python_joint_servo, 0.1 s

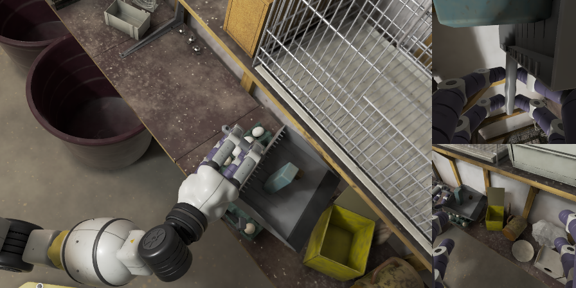R joints 46 68 -9 117 94 -74 86, 701 -451 533, 64 54 -54, 66 -75 5, 202, tips 29 -117 235, 29 116 235, -29 116 235, -29 -116 235. L joints 17 -12 -36 109 -67 -80 32, 787 154 270, 86 49 -17, -26 14 -95, 16, tips 29 33 234, 29 -8 233, -29 -9 232, -29 33 233. Torso joints 549. Camera 416 -152 1166, 31 33 -89, 87 -48 12
right.servo_j([0.803, 1.182, -0.156, 2.042, 1.640, -1.297, 1.503])
right.gripper.move(0.202)
right.move_thumb(0.029, -0.117, 0.235)
right.move_index(0.029, 0.116, 0.235)
right.move_middle(-0.029, 0.116, 0.235)
right.move_ring(-0.029, -0.116, 0.235)
left.servo_j([0.304, -0.209, -0.627, 1.904, -1.172, -1.392, 0.551])
left.gripper.move(0.016)
left.move_thumb(0.029, 0.033, 0.234)
left.move_index(0.029, -0.008, 0.233)
left.move_middle(-0.029, -0.009, 0.232)
left.move_ring(-0.029, 0.033, 0.233)
torso.move(0.549)

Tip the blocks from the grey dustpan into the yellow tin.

right.servo_j([0.799, 1.184, -0.152, 2.042, 1.641, -1.294, 1.500])
left.servo_j([0.343, -0.194, -0.659, 1.881, -1.164, -1.433, 0.550])
left.gripper.move(0.001)
left.move_thumb(0.029, 0.010, 0.225)
left.move_index(0.029, 0.021, 0.217)
left.move_middle(-0.029, 0.022, 0.216)
left.move_ring(-0.029, 0.002, 0.221)
